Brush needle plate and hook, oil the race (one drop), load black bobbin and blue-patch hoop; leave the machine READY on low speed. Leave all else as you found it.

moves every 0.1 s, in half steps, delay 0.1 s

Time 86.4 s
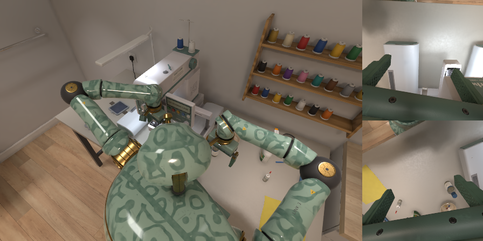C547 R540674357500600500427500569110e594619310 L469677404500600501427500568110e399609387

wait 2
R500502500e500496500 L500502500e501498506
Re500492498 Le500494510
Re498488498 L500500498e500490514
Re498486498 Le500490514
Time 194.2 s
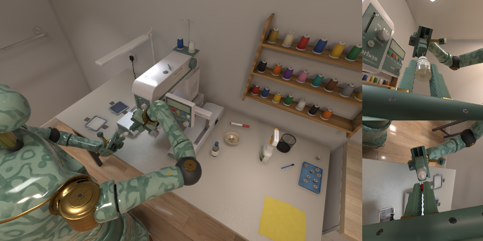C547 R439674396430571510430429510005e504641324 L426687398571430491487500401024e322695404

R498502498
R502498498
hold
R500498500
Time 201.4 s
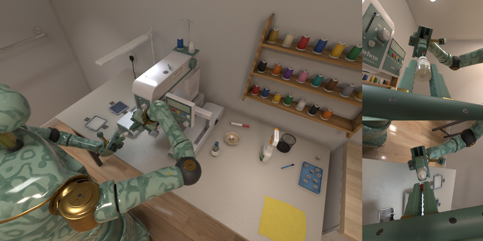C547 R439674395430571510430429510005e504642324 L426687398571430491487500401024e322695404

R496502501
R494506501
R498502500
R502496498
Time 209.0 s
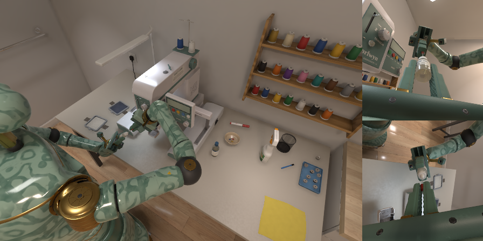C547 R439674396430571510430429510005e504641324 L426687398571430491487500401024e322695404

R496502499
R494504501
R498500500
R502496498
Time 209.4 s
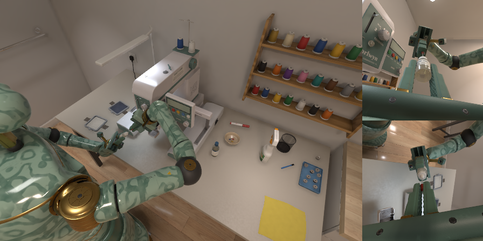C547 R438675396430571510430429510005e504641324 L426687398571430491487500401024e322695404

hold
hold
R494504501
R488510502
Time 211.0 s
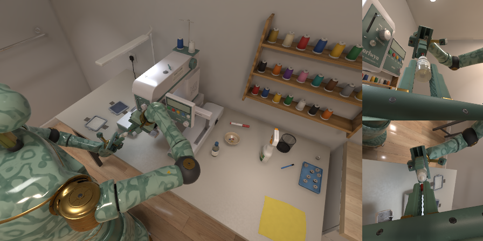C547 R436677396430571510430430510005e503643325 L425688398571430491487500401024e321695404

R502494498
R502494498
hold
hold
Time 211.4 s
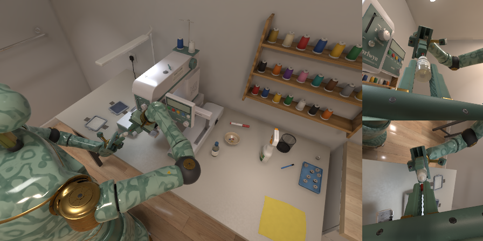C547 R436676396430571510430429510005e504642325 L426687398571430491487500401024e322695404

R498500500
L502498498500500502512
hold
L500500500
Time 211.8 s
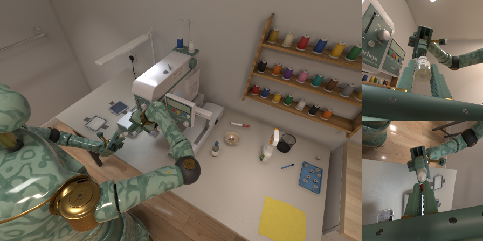C547 R436676396430571510430429510005e504642325 L426687398571430491487500401036e322695404

hold
L498502500500500500503
L486512500
L474524502500500500504
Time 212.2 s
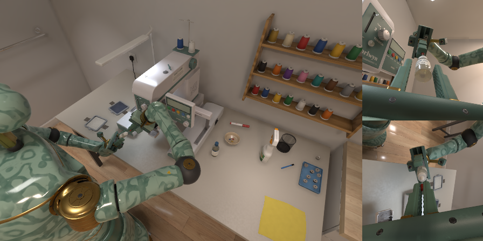C547 R436676396430571510430429510005e504642325 L425688398571430491487500401039e321695404

L461530508498496502500
L452532514497490507500
L439522526497478519500
R501500496 L427508540495464531500
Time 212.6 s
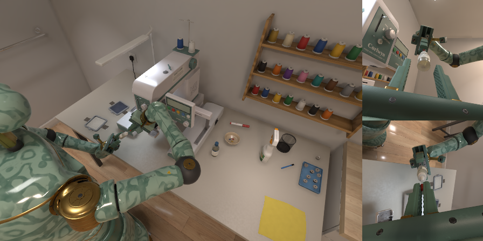C547 R436676396430571510430429510005e504642325 L416694400575434496493498400043e310693402

R514510486497504494500 L420500547494456537500
R534524470492510487500 L418498547494456537500
R553536451487516480500 L422500544493458535500
R569548439484518474500 L429500539493460533500
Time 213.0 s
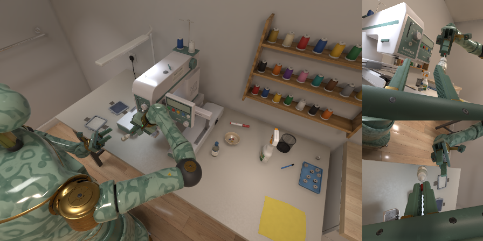C547 R443681390437577510425437519005e506641318 L396695412588461528530497405043e285682399

R575552434482520474500 L446500531496468525500
R575552434482520474500 L463500520497480517500
R577552433482522472500 L481500511497490509500
R577552433484522472500 L495500505500496502500
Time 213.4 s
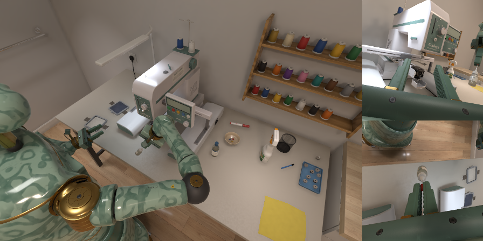C547 R460693375455589508419456539005e510638303 L388695417586475543545500411043e277674396

R576552431486522472500
R576550431487524472500
R577548433489524471500
R575548434489524471500
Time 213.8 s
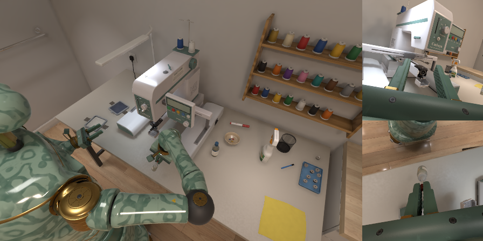C547 R475703361474596506420475555005e511638289 L388695417586474544545500411043e277674396

R575550434489524471500
R573546436492524473500
R557534451495518479500
R539524466496512484500
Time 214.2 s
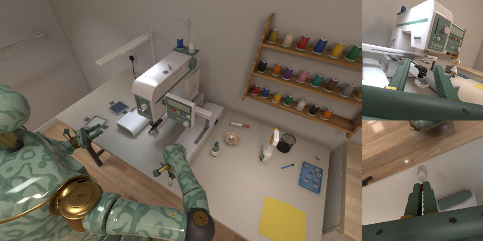C547 R492714346496600502429496570005e509639278 L388695417586474544545500411043e277675396

R520512483496506490500
R505502495
hold
hold
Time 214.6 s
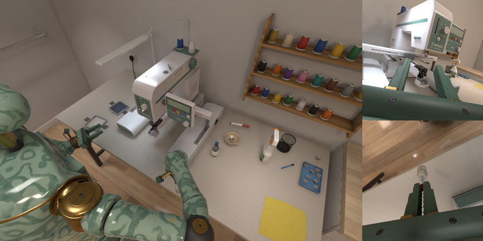C547 R495716344501600500431500572005e509639277 L388695417586474544545500411043e277675396

hold
B500497501
B501493503
B502488506
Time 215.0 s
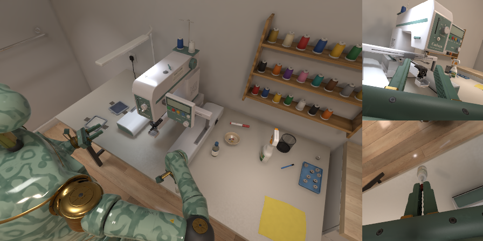C547 R495715344501600500430500572005e510639277 L388695417586474544546500411043e278675395

B502482508
B502477510
B503473512
B504469514
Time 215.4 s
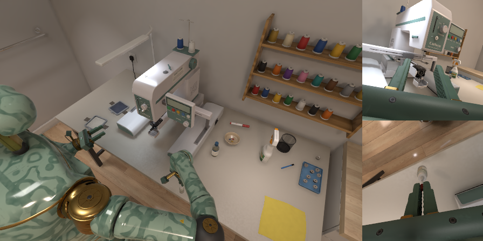C547 R503715343501600500428500570005e520639277 L394695412585474547548500413043e284675388

B504464516
B504460518
B505457519
B506453520
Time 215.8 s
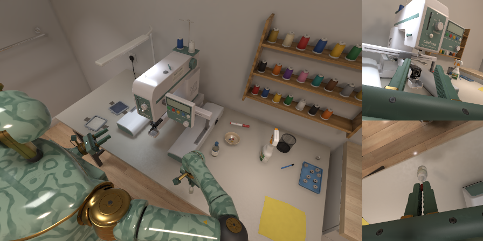C547 R515715342500600500425500566005e538639277 L403695407582474551552500415043e296675375

B506450522
B506448523
B507446524
B507443526
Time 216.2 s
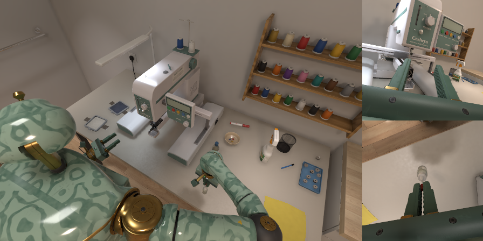C547 R534715342500600500421500561005e561639279 L417695399579474556558500419043e314675360

B507442526
B508441526
B508439527
B508439527
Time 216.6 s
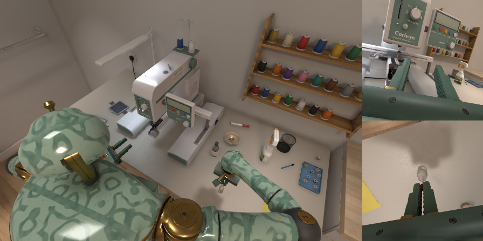C547 R555715344500600500416500554005e588639283 L434695391574474562565500424043e334675343

B507440526
B507441526
B507442526
B507444525
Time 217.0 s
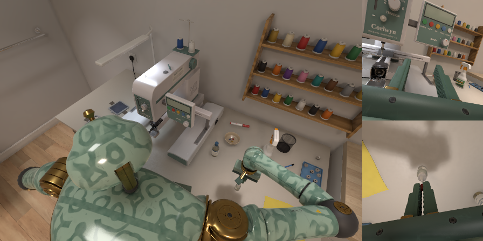C547 R577715348500600500412500547005e614639289 L453695384568474568571500429043e356675329

B507445524
B507447523
B506451522
B505454521
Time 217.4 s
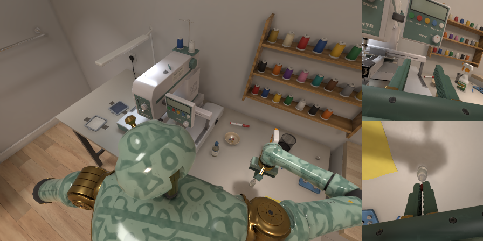C547 R598716353500600500408500540005e637639297 L471695379563474574576500435043e377675318

B505457519
B505461517
B504465515
B503469514
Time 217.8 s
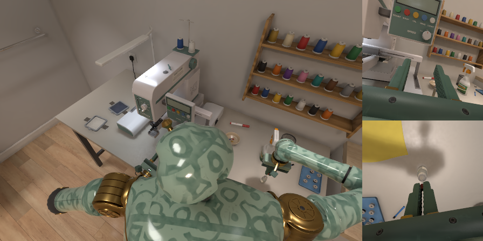C547 R610716357500600500406500535005e654639303 L483695377559474577579500439043e393675310

B503474512
B503479510
B502483507
B501488505
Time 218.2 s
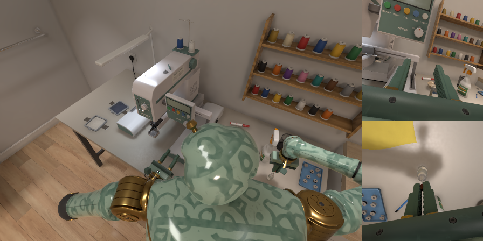C547 R619716361500600500405500532005e663639308 L491695376556474579582500442043e402675306

B501493503
hold
hold
hold
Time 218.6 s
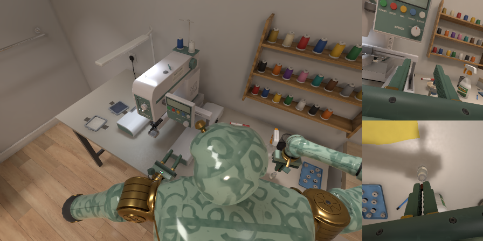C547 R621716361500600500405500531005e665639309 L492695376555474579582500443043e404675306

hold
hold
hold
R495514509
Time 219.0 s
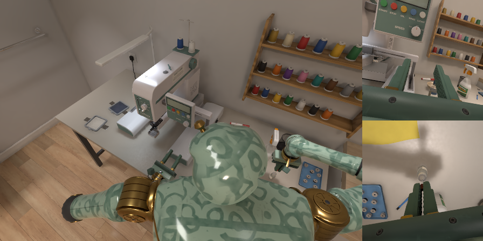C547 R620716361500600500405500531005e664639309 L492695376556474579582500443043e404675306

R490530516
R489544520
R491552518500498500500
R493546509
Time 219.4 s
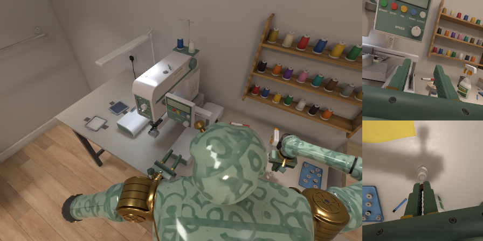C547 R618725365500600500405501531005e662643315 L492695376556474579582500443043e404675306

R498534502
R500518500
hold
hold
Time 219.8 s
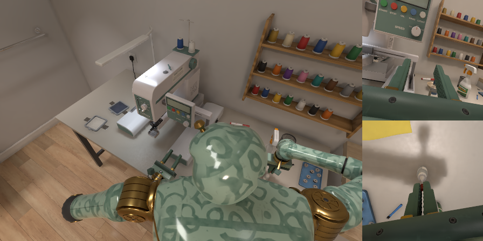C547 R618730365501600500405501530005e661645316 L492695376556474579582500443043e404675306

hold
R500502500
R500506500
R500508500
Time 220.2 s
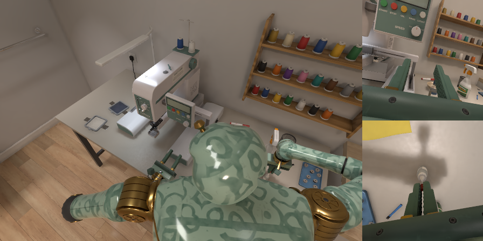C547 R618730366501600500405501530005e661646316 L492695376556474579582500443043e404675306

R500508500
R500500500
hold
R500500500
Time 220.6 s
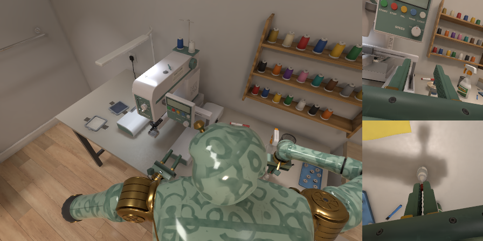C547 R618731366501600500405501530005e661646316 L492695376556474579582500443043e404675306

hold
hold
hold
R502500498500500502511
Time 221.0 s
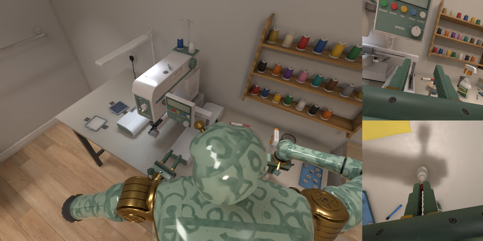C547 R618731366501600500405501530005e661646316 L492695376556474579582500443043e404675306

hold
R500496500
R500482500
R502466500500502498503
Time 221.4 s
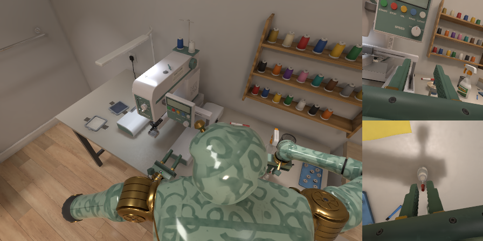C547 R618730365500600500405500530016e661645315 L492695376556474579582500443043e404675306

R521464503504504497500
R546472507508508497507
R577484512511512494500
R598498517515516492507
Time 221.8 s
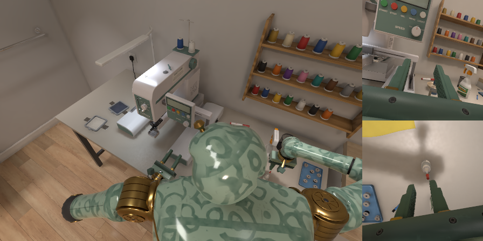C547 R628723367503600505407501536026e664641309 L492695376556474579582500443043e404675306

R608504518519518489500
R610504519519520489507
R610502519519520489500
R608502520519518489506
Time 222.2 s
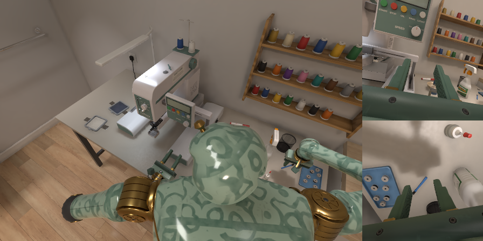C547 R649724371511598516412502548040e666640300 L492695376556474579582500443043e404675306

R610504517519518489500
R610502517519518489507
R608502518519518489500
R602502517519518489503
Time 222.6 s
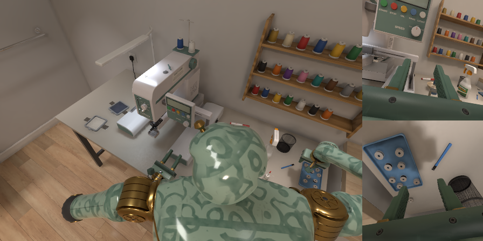C547 R674725374522594527420502560053e667639296 L492695376556474579582500443043e404675306

R583502513515514492500
R558500511511510494500
R529500506
R508500501
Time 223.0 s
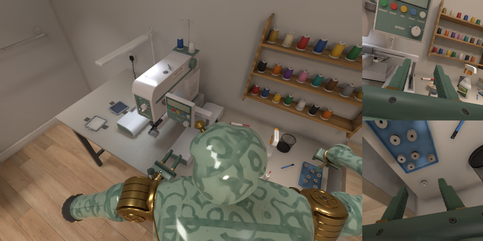C547 R690725377530590533426499567056e667640297 L492695376556474579582500443043e404675306

hold
hold
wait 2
R498500500
hold
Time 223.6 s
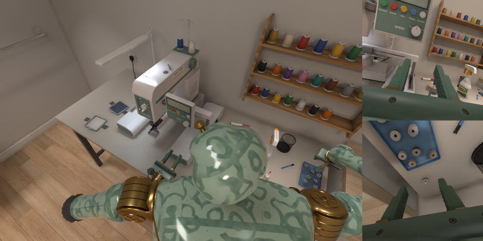C547 R690725377530589534426500567056e667640297 L492695376556474579582500443043e404675306

hold
hold
R500500498500502500500
R501500496 B500500502
R505500491500502500500 B500499504
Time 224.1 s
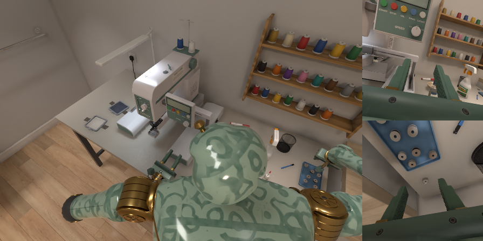C547 R690725377530589533426500568056e667640297 L492695376555474579582500443043e404675305

R508498485 B500499506
R509498480500504500500 B499498508
R510500476 B499498511
R512500472500506500500 B500498513
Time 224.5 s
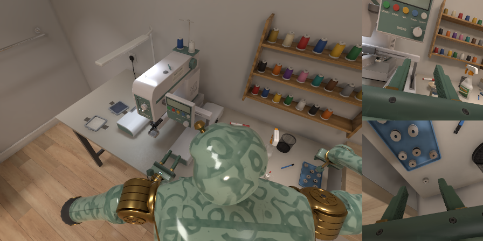C547 R691725377530589533426500567056e667639297 L490695374553474581583500445043e404675302

R513500468500506500500 B500497514
R515500465500506500500 B499497516
R518500461500508500500 B499497518
R518498457500508500500 B499496519
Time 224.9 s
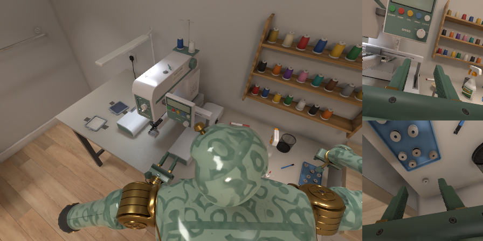C547 R690725377530589533426500568056e668636299 L486695371549474583586500450043e404675295

R518498457500508500500 B499496520
R521500454500508500500 B499496521
R523500452500508500500 B499496522
R521500450500510500500 B499495522
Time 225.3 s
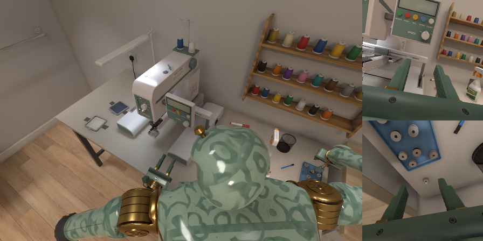C547 R691725376530589534426499568056e670633301 L483695368544474586589500455043e405675287

R521500450500510500500e503486469 B500495523
R523500450500510500500e503490465 B500496523
R523500450500508500500e501488467 B499496523
R522498448500508500500e501488467 B499495523
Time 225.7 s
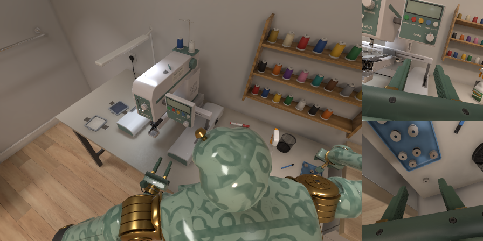C547 R691725377530589534426499568056e670630303 L478695365538474589592500461043e407675278

R522500448498510500500 B499495523
R521502454500510500500 B499496522
R519500455500508500500 B499496521
R517498455500508500500 B499496520
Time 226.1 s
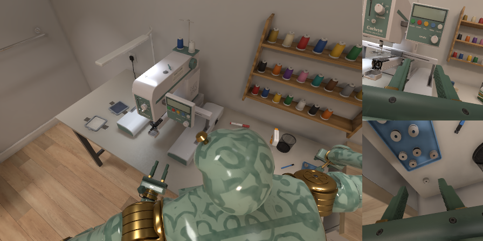C547 R691725376530589534426499568056e671627305 L474695360531474592595500468043e410675269

R518500459500508500500 B499497519
R519500463500506500500 B499497518
R515500465498506500500 B500497516
R513500470498506500500 B500497514
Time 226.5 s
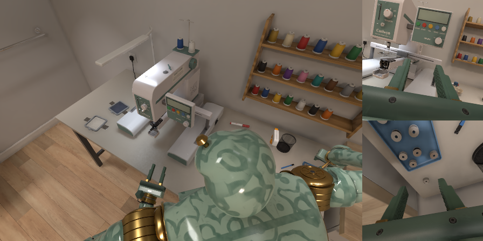C547 R690725376530589533426500568056e671624308 L472695357526474593596500473043e412675262

R512500474500506500500 B499498512
R511500478 B499498510
R507498483500502500500 B500498508
R506498487500502500500 B500499506
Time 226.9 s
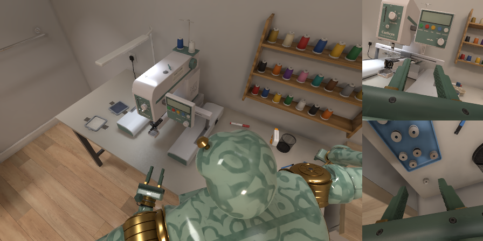C547 R691725376530589534426499568056e671623310 L470695355523474594597500476043e413675258

R503500491500502500500 B500499504
hold
hold
hold
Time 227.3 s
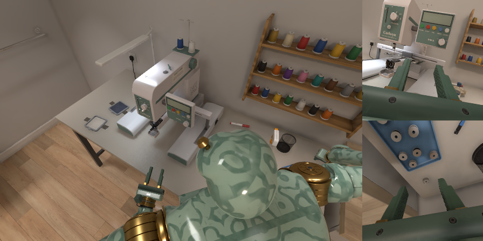C547 R691725376530589534426499568056e671623310 L470695354523474594597500477043e414675257

hold
R512508514
R527518530498498500500
R544530548
R556538560498496502500
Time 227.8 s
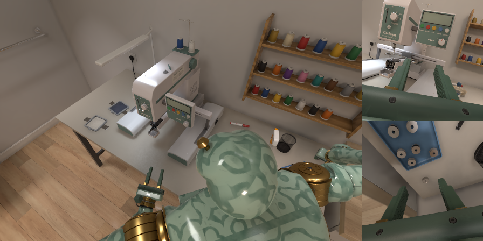C547 R695728381530590533426500567056e670626318 L470695354523474594597500477043e414675257

R558540564498496502500
R556538562498498500500
R546528551498498500500
R534518535
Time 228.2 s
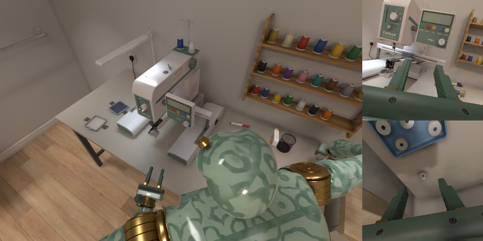C547 R707737395527591532424500565056e667637334 L470695354523474594597500477043e414675257

R517508518
hold
hold
hold
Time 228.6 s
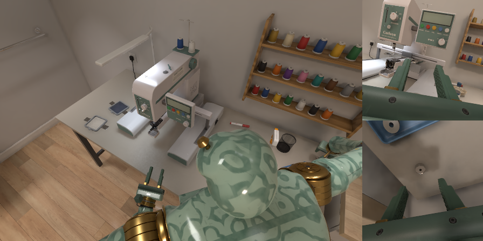C547 R710738398527591532424500565056e665639337 L470695354523474594597500477043e414675257

R502524498496498503480
R502546498491496507475
R500546500
R500538500496498503500
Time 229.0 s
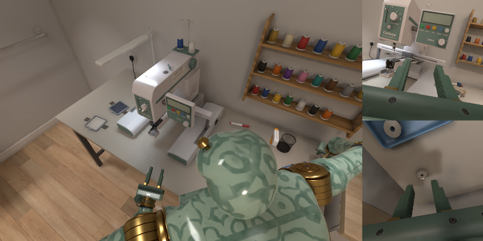C547 R710746398524593529423500563031e662646342 L470695355523474594597500477043e414675257

R502530500
R500524500
R500512498
hold
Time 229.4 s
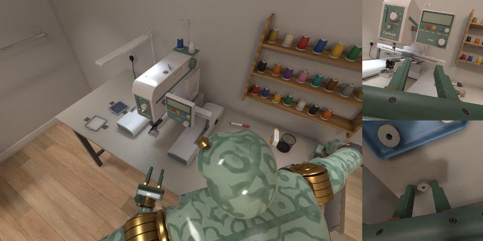C547 R710751398523593528422500563031e660652344 L470695355523474594597500477043e414675257

hold
R500500500500500500488
hold
hold
